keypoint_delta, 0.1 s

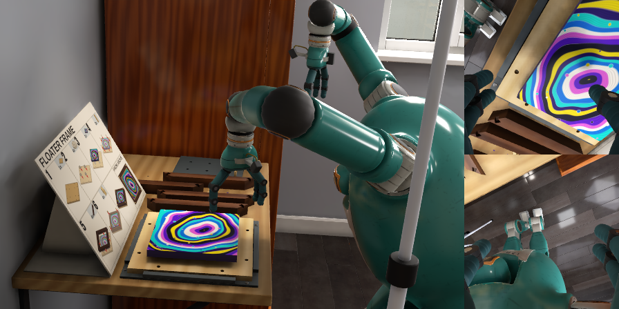R 250 453 1621, 0 100 0, 40 0 91, 113, tips 0 -65 145, 12 64 147, -12 65 146. L 42 623 1289, 0 100 0, -88 0 -47, 103, tips 0 61 145, 12 -59 146, -12 -59 147. Base. Camera 736, 2 36 93, 100 -5 0

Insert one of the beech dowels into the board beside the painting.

R500500500501500504498500496t500500500i500499500m500500500 L500500500503500502495500497t500501500i500500501m500500500 B502467500
